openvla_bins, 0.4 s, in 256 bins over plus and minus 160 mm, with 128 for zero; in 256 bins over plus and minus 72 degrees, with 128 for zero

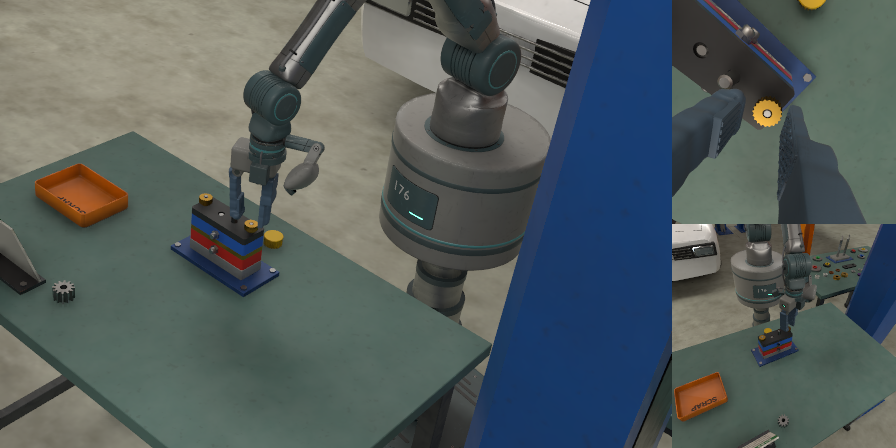R -140 -11 1818, -13 82 56, 96 24 -14, 33. Base. Camera 1170, 12 -82 -56

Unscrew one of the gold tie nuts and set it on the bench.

121 132 121 117 202 178 95 128 128 128
